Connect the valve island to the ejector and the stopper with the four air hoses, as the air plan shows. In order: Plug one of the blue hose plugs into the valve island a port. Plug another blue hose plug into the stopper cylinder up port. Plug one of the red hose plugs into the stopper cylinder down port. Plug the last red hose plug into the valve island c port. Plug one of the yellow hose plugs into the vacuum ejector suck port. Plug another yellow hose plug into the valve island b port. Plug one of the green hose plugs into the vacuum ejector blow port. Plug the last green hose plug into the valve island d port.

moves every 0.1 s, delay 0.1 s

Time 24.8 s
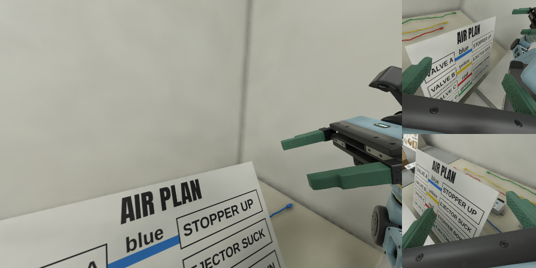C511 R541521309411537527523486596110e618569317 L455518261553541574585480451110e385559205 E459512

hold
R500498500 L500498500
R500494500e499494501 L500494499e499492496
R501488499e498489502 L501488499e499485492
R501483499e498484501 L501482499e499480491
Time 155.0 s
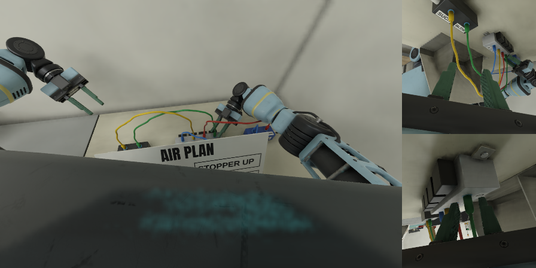C555 R517628342447559439574498433030e570576305 L405589340564569467562479576039e367552282 E506555

R508481514507500497504
R506475519509500497500
R502470522511500498508
R497465523512500500500
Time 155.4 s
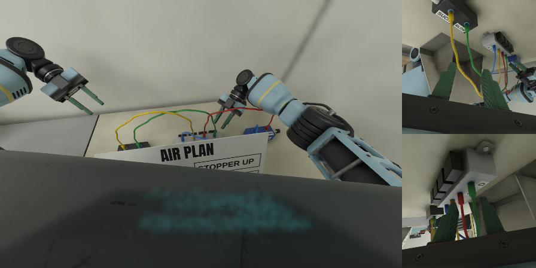C555 R520618349449568447574503433038e574571306 L405589340564569467562479576039e367552282 E506555

R495460523511501502500
R497459520507501503500
R501462515504501503500
R502471510502501502500e500482503
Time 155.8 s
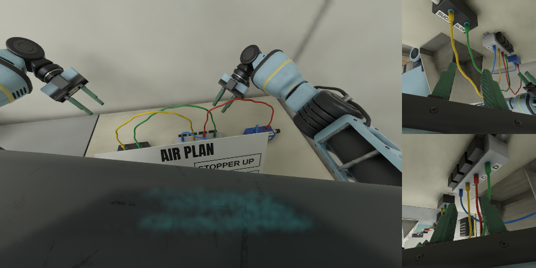C555 R519601358447573457573514434038e574561309 L405589340564569467562479576039e367552282 E506555

R503481505500501501500e501486502
R503489502
hold
hold
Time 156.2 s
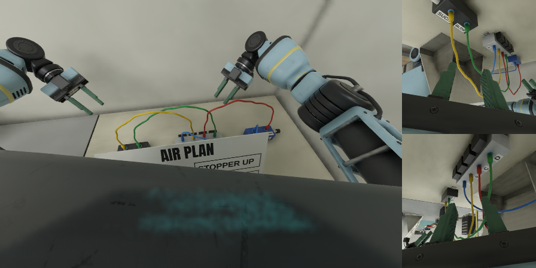C555 R520594360445573458572516433038e574555310 L405589340564569467562479576039e367552282 E506555

hold
hold
hold
hold
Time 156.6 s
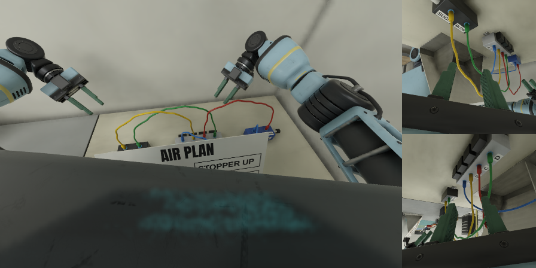C555 R520594360445572458572516433038e574555310 L405589340564569467562479576039e367552282 E506555

hold
hold
hold
hold
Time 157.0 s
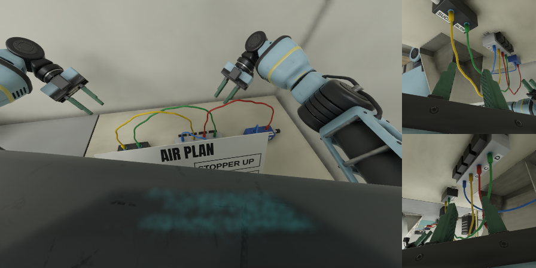C555 R520594360445572458572516433038e574555310 L405589340564569467562479576039e367552282 E506555

hold
hold
hold
hold
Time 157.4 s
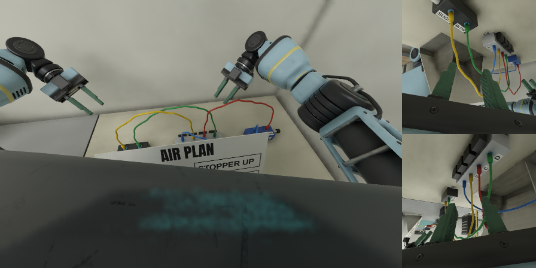C555 R520594360445572458572516433038e574555310 L405589340564569467562479576039e367552282 E506555

done
